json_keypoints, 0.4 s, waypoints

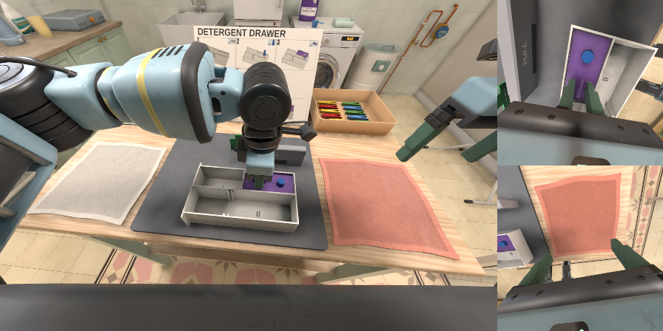R 403 -333 192, 0 1 -100, 0 -100 -1, 110. L 427 -25 76, 0 -2 -100, -100 10 0, 20. Base. Head 0 52. Camera 205 0 407, 62 0 -78, 0 -100 0
{"right": {"points": [402.6, -333.8, 312.3, 403.0, -268.0, 192.7, 403.0, -398.0, 191.9]}, "left": {"points": [427.0, -22.3, 195.7, 407.1, -22.7, 75.7, 446.8, -26.5, 75.8]}, "base": [0.0, 0.0, 0.000], "head": [0.004, 0.901]}

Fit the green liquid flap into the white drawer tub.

{"left": {"points": [430.8, -21.2, 216.2, 410.7, -21.6, 96.3, 450.4, -25.4, 96.2]}, "base": [0.0, 0.2, 0.000]}
